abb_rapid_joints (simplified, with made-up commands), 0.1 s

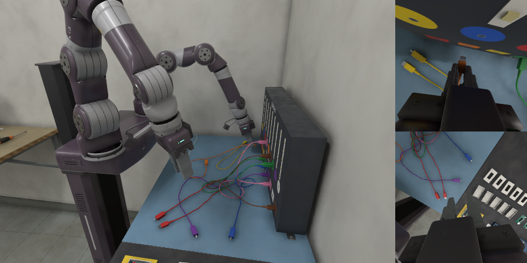R joints 29 -1 14 125 22 39 -90, 342 -287 262, 18 17 -97, 68 -73 0, 26. L joints 13 40 28 85 36 6 -46, 548 286 66, 37 2 -93, 3 -100 -1, 15. Torso joints 731. Base. Camera 464 -731 562, -17 90 -40, 98 17 -3
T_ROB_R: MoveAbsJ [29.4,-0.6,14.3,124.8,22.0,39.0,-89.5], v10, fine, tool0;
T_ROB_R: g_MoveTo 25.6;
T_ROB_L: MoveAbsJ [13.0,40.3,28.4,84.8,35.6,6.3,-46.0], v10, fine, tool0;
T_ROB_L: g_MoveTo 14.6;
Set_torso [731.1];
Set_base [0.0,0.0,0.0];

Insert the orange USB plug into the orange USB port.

T_ROB_R: MoveAbsJ [29.4,-0.5,14.3,124.8,22.0,39.0,-89.5], v10, fine, tool0;
T_ROB_L: MoveAbsJ [12.9,41.4,29.2,81.9,36.2,7.2,-47.3], v150, fine, tool0;
T_ROB_L: g_MoveTo 0.0;
Set_base [-0.1,0.0,0.0];
